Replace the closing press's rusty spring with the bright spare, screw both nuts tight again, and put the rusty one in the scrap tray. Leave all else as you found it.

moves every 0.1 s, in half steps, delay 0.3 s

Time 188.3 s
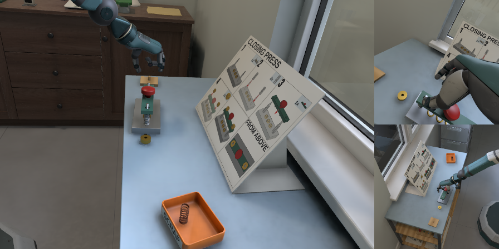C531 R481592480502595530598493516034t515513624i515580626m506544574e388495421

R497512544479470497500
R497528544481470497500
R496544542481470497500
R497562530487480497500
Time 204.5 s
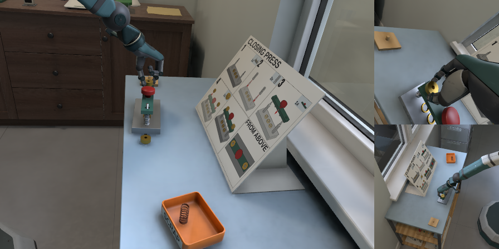C531 R481602479500600500587500549014t512525624i518563626m507544571e394501426

Rt499496500i501505500
Rt493498500i507502500
Rt487503500i513497500
Rt484507500i515493500
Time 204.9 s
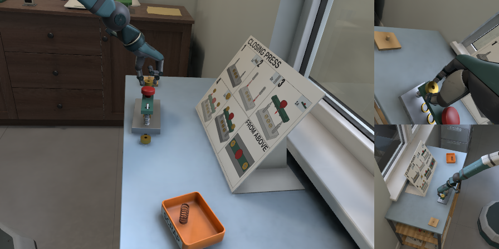C531 R481602479500600500587500549019t515521624i516567625m507544571e394501426

Rt489509500i511492500
Rt497510500i502491499
Rt505512499i495489497
Rt509512498i492488496
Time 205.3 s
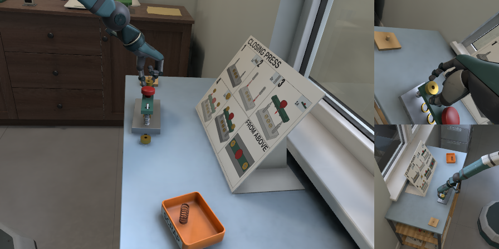C531 R481602479500600500587500549014t501524625i530563626m507544571e394501426

Rt510507499i494491497
Rt510506499
Rt511506499i494492497
Rt511506499i493492497
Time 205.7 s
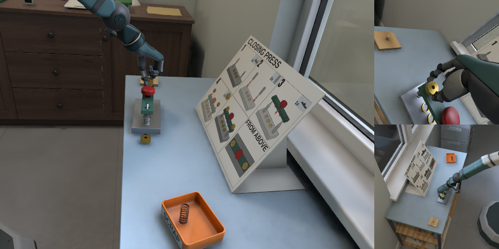C531 R481602479500600500587500549004t500532624i530558625m507544571e394501426

Rt512507498i492492496
Rt513508498i493491496
Rt512510497i493491496
Rt511511497i495490496
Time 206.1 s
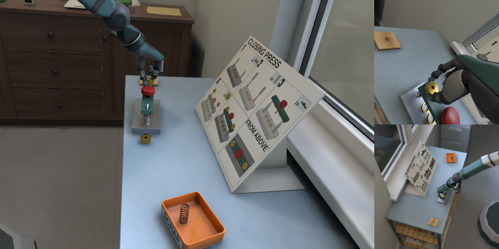C531 R481602479500600500587500549009t504528624i526560626m507544571e394501426

Rt509512497
Rt504499500i498501500
Rt502496500i498504500
Rt501496500i499505500
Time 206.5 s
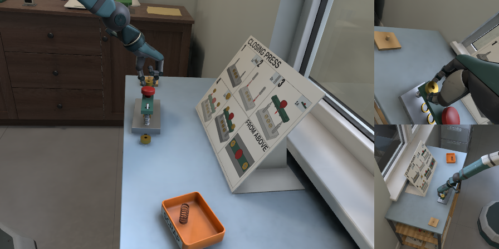C531 R481602479500600500587500549014t513525624i517563625m507544571e394501426

Rt496497500i504503500
Rt489501500i511499500
Rt484505500i515494500
Rt485508500i513492500
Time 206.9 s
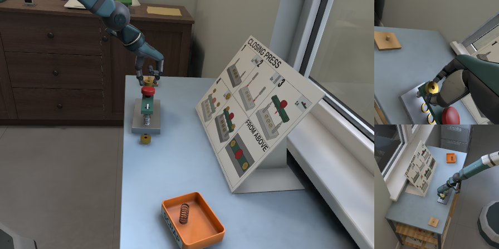C531 R481602479500600500587500549019t515521624i515567625m507544571e394501426

Rt494509499i506492499
Rt503511499i498490498
Rt509513499i493488497
Rt510508500
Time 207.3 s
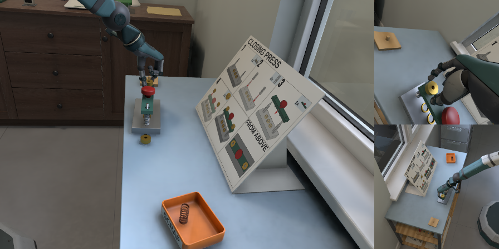C531 R481602479500600500587500549012t498526625i531562626m507544571e394501426

Rt510506500i494491497
Rt511506500i494491497
Rt511506499i493492496
Rt512507498i492492496
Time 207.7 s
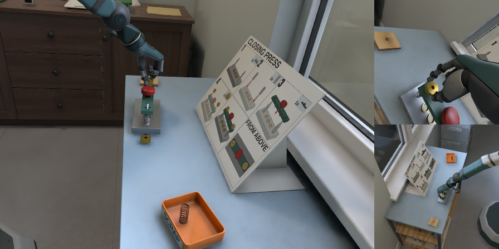C531 R481602479500600500587500549004t500531624i530558626m507544571e394501426

Rt513508498i492491496
Rt513509497i493490496
Rt513510497i495489496
Ri497489496
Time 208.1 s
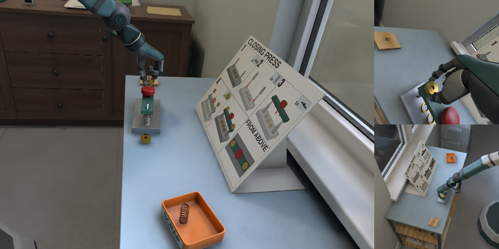C531 R481602479500600500587500549010t504528624i524561626m507544571e394501426

Rt505500500i497500500
Rt502497500i498503500
Rt501495500i499505500
R500500500t498497500i502503500
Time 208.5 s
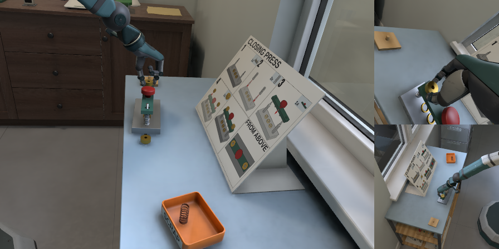C531 R481602479500600500587500549014t514525624i516564625m507544571e394501426

Rt492499500i509501500
Rt486504500i514496500
Rt485508500i515493500
Rt490509499i509492499
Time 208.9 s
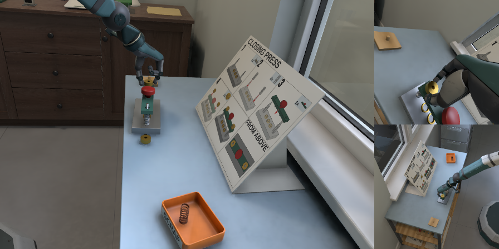C531 R481602479500600500587500549020t512520625i518568626m507544571e394501426

Rt499510499i501490498
Rt506512499i494488497
Rt509512499i492488497
Rt510507500i494491498
